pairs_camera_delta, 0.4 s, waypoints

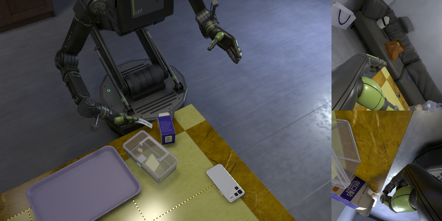R -131 42 1493, 99 -12 11, 0 66 75, 0, tips 15 43 124, 16 53 125, 7 44 64, -10 41 57, -21 40 52. L 229 -226 1324, -21 76 -61, -96 -28 -1, 96, tips 15 12 123, 21 -106 124, 4 -106 125, -13 -107 122, -28 -104 102. Camera 1657, 0 -65 -76

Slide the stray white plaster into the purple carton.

R: position x=+2 y=-4 z=+3 rotation rx=-5.8 ry=-1.6 rz=+4.4 thumb thumb_x=+1 thumb_y=+13 thumb_z=-5 index index_x=+2 index_y=-13 index_z=-5 middle middle_x=+0 middle_y=+0 middle_z=-1 ring ring_x=-1 ring_y=+2 ring_z=-1 little little_x=+0 little_y=+2 little_z=-2 | L: position x=+0 y=+0 z=+0
